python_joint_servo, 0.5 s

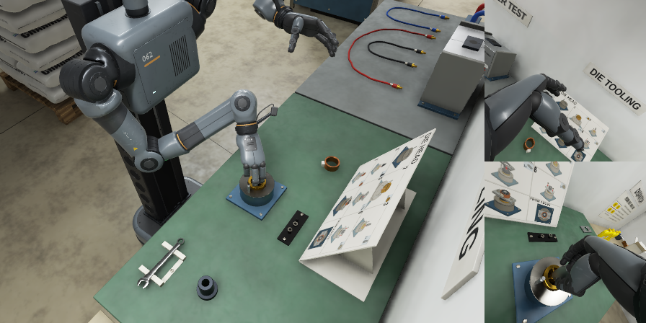R joints 12 -6 -46 106 -37 -115 78, 457 -31 106, 1 0 -100, 69 -72 1, 28, tips 18 24 123, 25 68 125, 6 69 124, -13 42 59. L joints 169 21 145 144 -55 -70 -61, 467 230 405, 61 -75 -27, -78 -62 -3, 96, tips 17 13 122, 29 -106 123, 6 -107 125, -18 -107 121. Torso joints 687. Base. Camera 813 -576 918, -39 52 -76, 82 57 -3
right.servo_j([0.201, -0.100, -0.798, 1.845, -0.654, -2.012, 1.368])
right.gripper.move(0.028)
right.move_thumb(0.018, 0.024, 0.123)
right.move_index(0.025, 0.068, 0.125)
right.move_middle(0.006, 0.069, 0.124)
right.move_ring(-0.013, 0.042, 0.059)
left.servo_j([2.952, 0.359, 2.532, 2.510, -0.964, -1.230, -1.070])
left.gripper.move(0.096)
left.move_thumb(0.017, 0.013, 0.122)
left.move_index(0.029, -0.106, 0.123)
left.move_middle(0.006, -0.107, 0.125)
left.move_ring(-0.018, -0.107, 0.121)
torso.move(0.687)
base.move(0.000, 0.000, 0.000)

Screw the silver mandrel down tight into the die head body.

right.servo_j([0.196, 0.165, -0.863, 2.086, -0.358, -1.790, 1.051])
right.gripper.move(0.030)
right.move_thumb(0.016, 0.024, 0.123)
right.move_index(0.025, 0.069, 0.125)
right.move_middle(0.006, 0.069, 0.125)
right.move_ring(-0.013, 0.041, 0.065)
left.servo_j([2.954, 0.358, 2.533, 2.511, -0.962, -1.229, -1.070])
base.move(0.000, 0.000, 0.001)
